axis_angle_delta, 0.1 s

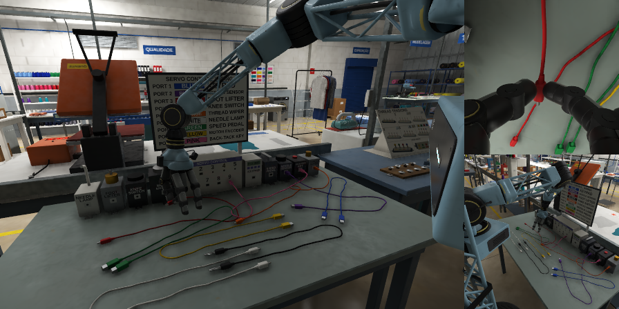R 799 7 80, 0 15 -99, -100 -1 0, 6, tips 0 -17 175, 30 95 176, 0 11 177, -30 99 175. Camera 196 412 451, 61 -73 -30, -77 -64 -1

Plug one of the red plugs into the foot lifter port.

position: 1.7 2.3 0.6; rotation: 0.00 0.00 -1.00 14.5; gripper: 0.0; thumb: 0.0 2.6 -1.3; index: 0.0 0.0 0.0; middle: 0.0 -3.7 -2.2; ring: 0.0 0.0 0.0
